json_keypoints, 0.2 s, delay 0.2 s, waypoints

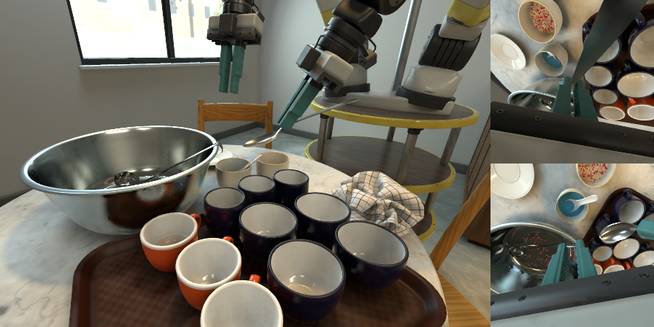R 716 -172 255, 26 8 -96, -30 96 0, 15. L 703 -26 199, 23 -44 -87, 67 72 -18, 7. Camera 1130 233 324, -69 -60 -40, -65 76 1
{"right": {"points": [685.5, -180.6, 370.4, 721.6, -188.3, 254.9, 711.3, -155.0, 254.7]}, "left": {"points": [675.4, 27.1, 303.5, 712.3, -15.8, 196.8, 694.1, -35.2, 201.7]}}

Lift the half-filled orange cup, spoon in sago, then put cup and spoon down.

{"right": {"points": [750.8, -137.2, 357.6, 800.9, -138.1, 247.1, 786.6, -106.3, 245.9]}, "left": {"points": [602.7, 12.6, 306.2, 619.2, -22.0, 192.0, 604.8, -35.3, 195.7]}}
